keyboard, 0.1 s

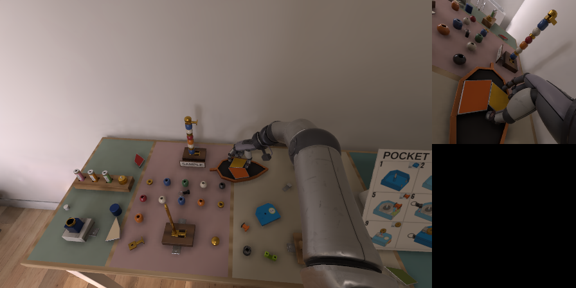R 85 634 518, -13 98 -15, -90 -6 43, 37, tips 13 5 104, 13 73 105, 5 36 62, -8 34 55. Base. Head -22 46. Camera 654, 0 72 70, 100 0 0

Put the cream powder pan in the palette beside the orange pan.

> r7
